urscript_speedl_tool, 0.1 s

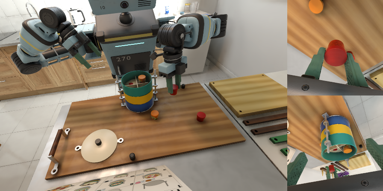R -254 271 587, 52 85 -7, 14 0 99, 110. L 102 359 449, 10 99 -13, 77 1 64, 37. Base. Camera 1410, -5 66 75, 100 7 0

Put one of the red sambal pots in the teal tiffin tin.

speedl(in_tool([0.000, 0.000, 0.000, 0.00, 0.00, 0.00]), a=5) # right
rq_move(0) # right
speedl(in_tool([0.195, -0.060, -0.113, -0.07, -0.02, -0.46]), a=5) # left
rq_move(176) # left
set_base([0.000, 0.000, 0.00])
